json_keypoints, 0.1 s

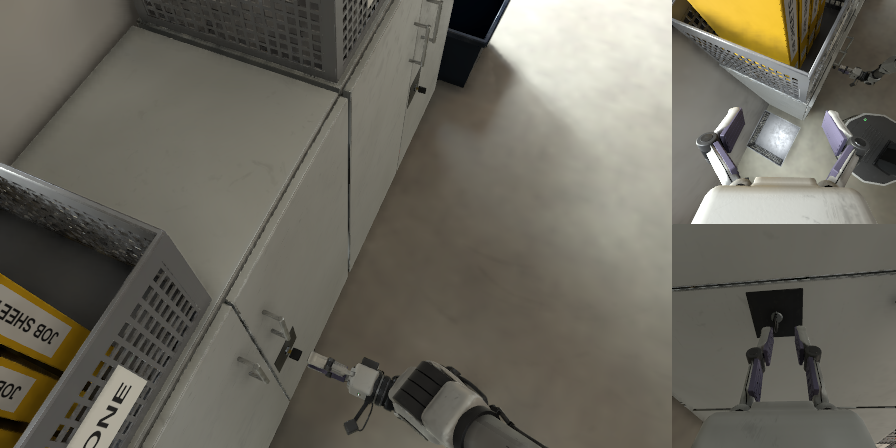R 576 -325 420, 99 17 -2, 2 -3 100, 28. L 589 223 1134, 48 -48 -73, -81 -56 -16, 96. Camera 382 -147 1540, 27 -38 -89, -84 -55 -2
{"right": {"points": [457.4, -344.8, 422.4, 575.1, -323.9, 396.0, 576.3, -325.4, 444.2]}, "left": {"points": [531.6, 280.5, 1221.5, 542.5, 190.3, 1124.0, 636.4, 255.6, 1143.0]}}

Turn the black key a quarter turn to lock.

{"right": {"points": [474.3, -337.9, 406.7, 592.8, -319.0, 382.6, 592.8, -318.9, 430.8]}, "left": {"points": [531.6, 280.5, 1221.3, 542.6, 190.2, 1123.9, 636.5, 255.6, 1143.0]}}
